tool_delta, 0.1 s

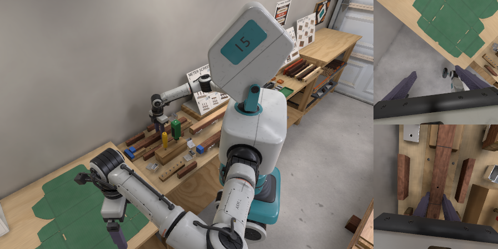R -176 987 1077, 0 100 0, 69 0 -73, 38. L -183 662 339, 0 100 0, -2 0 100, 128. Base. Camera 1020, 0 64 77, 100 1 0

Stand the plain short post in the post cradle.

R500500503500500500510 L500500500 B500500500
